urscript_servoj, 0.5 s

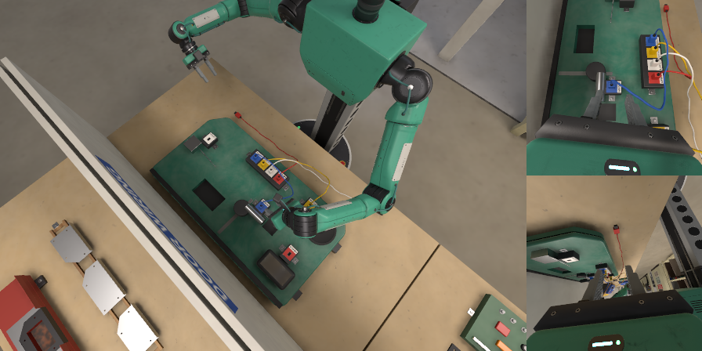R joints -18 59 25 105 -68 97 99, 389 -454 207, -2 75 -67, -100 -1 2, 42. L joints 40 28 -24 94 -106 99 118, 622 176 214, 2 -58 -81, -99 12 -11, 42. Torso joints 718. Base. Camera 788 293 1145, -23 -24 -94, -71 71 0
servoj([-0.3227, 1.0380, 0.4400, 1.8410, -1.1931, 1.6993, 1.7293]) # right
rq_move(158) # right
servoj([0.6964, 0.4917, -0.4107, 1.6411, -1.8503, 1.7285, 2.0627]) # left
rq_move(158) # left
set_torso([0.718])
set_base([0.000, 0.000, 0.0000])

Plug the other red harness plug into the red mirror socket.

servoj([-0.3226, 1.0376, 0.4387, 1.8403, -1.1944, 1.6985, 1.7280]) # right
servoj([0.7089, 0.4553, -0.5215, 1.8573, -1.8629, 1.6780, 1.6277]) # left
set_torso([0.719])
set_base([0.000, 0.000, -0.0001])
